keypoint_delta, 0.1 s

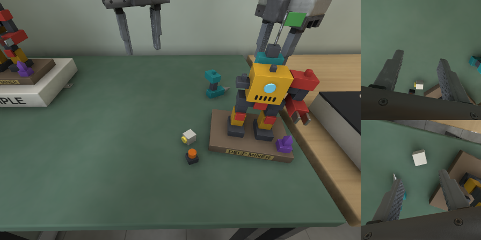R 201 169 371, 0 100 0, 45 0 -89, 50. L -78 139 364, 0 100 0, 90 0 43, 49. Base. Head 8 45. Camera 297, 0 70 71, 100 0 0

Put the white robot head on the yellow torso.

R500540501499500502501500502 L500500500500500500500500500 B500500500
